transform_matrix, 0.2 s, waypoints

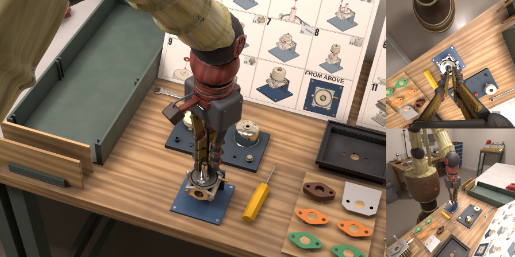R 564 -180 88, 0 0 -100, 59 81 0, 8. Base. Camera -183 -324 947, 68 16 -71, 25 -97 2
matrix: -0.811 0.585 0.004 0.564 0.585 0.811 -0.004 -0.180 -0.005 -0.001 -1.000 0.088; gripper: 0.008
base: 0.000 0.000 0.000

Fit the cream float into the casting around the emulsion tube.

matrix: -0.811 0.585 0.005 0.564 0.585 0.811 -0.006 -0.181 -0.007 -0.002 -1.000 0.089; gripper: 0.009
